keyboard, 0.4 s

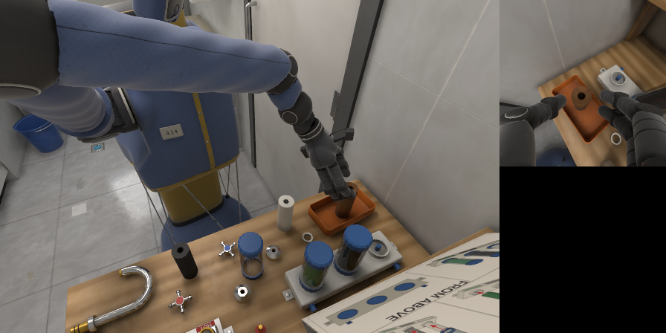R 234 562 484, 55 82 -14, -25 0 -97, 57, tips 0 -40 177, 15 39 178, -15 39 178. Base. Camera 1530, -3 71 70, 100 4 0

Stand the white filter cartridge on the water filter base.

> a86 r15 s15 e4 j2
